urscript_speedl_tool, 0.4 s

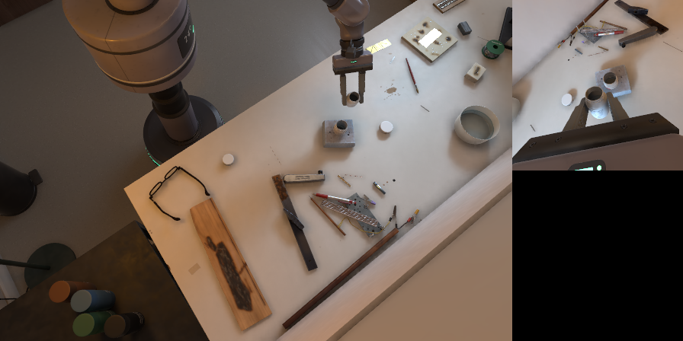R 309 970 589, 16 79 -60, -99 15 -7, 41. Camera 1873, 0 94 34, 100 0 0

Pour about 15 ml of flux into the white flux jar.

speedl(in_tool([0.000, 0.000, 0.000, 0.00, 0.00, 0.00]), a=5)
rq_move(174)
